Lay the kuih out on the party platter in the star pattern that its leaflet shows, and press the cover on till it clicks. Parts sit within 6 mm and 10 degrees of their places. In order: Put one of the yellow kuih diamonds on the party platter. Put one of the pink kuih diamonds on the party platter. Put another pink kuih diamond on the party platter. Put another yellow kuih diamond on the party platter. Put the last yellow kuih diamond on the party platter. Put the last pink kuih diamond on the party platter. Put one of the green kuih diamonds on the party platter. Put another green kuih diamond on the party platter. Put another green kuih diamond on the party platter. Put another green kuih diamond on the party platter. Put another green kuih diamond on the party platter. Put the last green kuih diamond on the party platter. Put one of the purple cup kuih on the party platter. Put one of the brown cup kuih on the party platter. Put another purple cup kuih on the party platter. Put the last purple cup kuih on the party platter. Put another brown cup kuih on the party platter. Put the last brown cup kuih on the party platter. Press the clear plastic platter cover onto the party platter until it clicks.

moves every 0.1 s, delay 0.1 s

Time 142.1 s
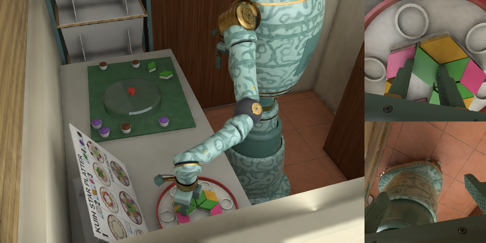C543 R555769648500600500557500582110e617703684 L499756414499600500530500595048e551696465

L499496505500501500500
L498492511500502500500
L495491525500503500500
L493492539500505500512
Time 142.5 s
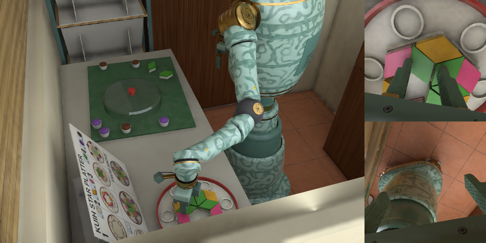C543 R555769648500600500557500582110e617703684 L498754418499600500532501595038e555697467

L491493549501506500500e516511512
L490494553501507500500
L489496554501507500500
L489496555501507500500
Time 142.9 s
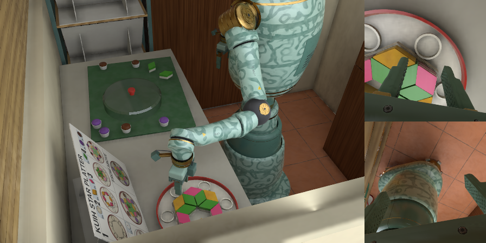C543 R555769648500600500557500582110e617703684 L495751439499600499540501591050e561701471

L489496555501508500500e504503505
L489496555501509499500e500503503
L490496555502508499500e497502501
L490496555502508500500e494502499
